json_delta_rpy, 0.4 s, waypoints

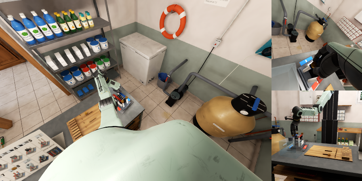R 619 -274 162, -1 0 -100, -79 -61 1, 11, tips 14 38 148, 31 75 151, 7 60 144, -13 52 68. Base. Camera 83 -47 940, 43 -39 -82, -67 -74 0

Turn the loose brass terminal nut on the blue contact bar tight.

{"arm": {"position": {"x": 3.8, "y": -4.1, "z": -0.7}, "rotation": {"roll": -0.3, "pitch": -0.5, "yaw": 28.2}, "grip": 0.26, "thumb": {"thumb_x": 5.3, "thumb_y": -6.6, "thumb_z": 0.9}, "index": {"index_x": -1.2, "index_y": 7.7, "index_z": -1.1}, "middle": {"middle_x": 1.8, "middle_y": 21.7, "middle_z": 5.7}, "ring": {"ring_x": 0.0, "ring_y": -3.0, "ring_z": 7.0}}, "base": {"forward": -0.2, "left": 0.0, "turn_left": 0.0}}
